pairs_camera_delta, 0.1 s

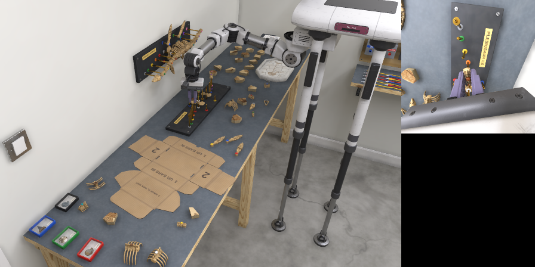R -41 -174 1822, 1 81 59, -99 -7 11, 14. Base. Camera 1062, -1 -80 -60

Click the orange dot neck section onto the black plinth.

position x=+0 y=+2 z=+1 rotation rx=+0.0 ry=+0.1 rz=+0.1 grip=-14 | base forward=+0 left=+0 turn_left=+0.0
